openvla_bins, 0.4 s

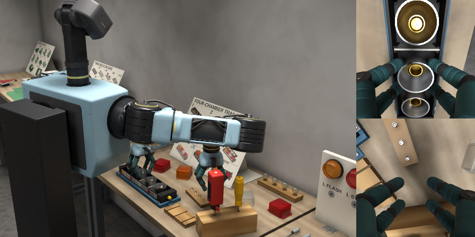R 116 236 1456, 1 95 33, 99 -4 11, 30, tips 18 -23 131, 19 23 131, -19 23 131, -19 -24 131. L -149 216 1667, 0 94 33, -81 20 -56, 31, tips 19 24 131, 19 -24 131, -19 -24 131, -19 24 131. Base. Camera 1666, -1 -94 -33

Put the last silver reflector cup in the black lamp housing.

128 128 128 128 128 128 70 128 128 128 128 128 128 128 128 128 128 128 128 128 130 128 128 128 128 88 128 135 129 128 119 130 128 119 130 128 138 130 128 128 128
